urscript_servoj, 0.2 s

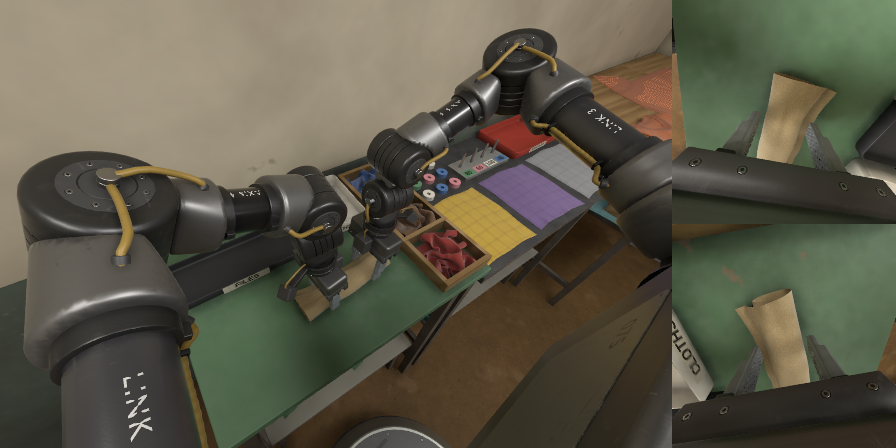R joints 100 22 -120 113 -56 -1 86, 464 -146 35, 0 10 -99, -100 -3 0, 60. L joints 97 -2 -114 96 -59 4 100, 462 -24 36, 0 -10 -99, 100 3 0, 62. Torso joints 754. Base. Camera 198 175 615, 52 -43 -74, -60 -80 5
servoj([1.7511, 0.3864, -2.0991, 1.9673, -0.9836, -0.0113, 1.5034]) # right
rq_move(117) # right
servoj([1.6984, -0.0301, -1.9891, 1.6839, -1.0335, 0.0646, 1.7406]) # left
rq_move(111) # left
set_torso([0.754])
set_base([0.000, 0.000, 0.0000])

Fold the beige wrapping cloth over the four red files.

servoj([1.7374, 0.3853, -2.1037, 1.9599, -0.9781, -0.0230, 1.4960]) # right
servoj([1.6978, -0.0377, -2.0144, 1.6787, -1.0075, 0.0636, 1.7421]) # left
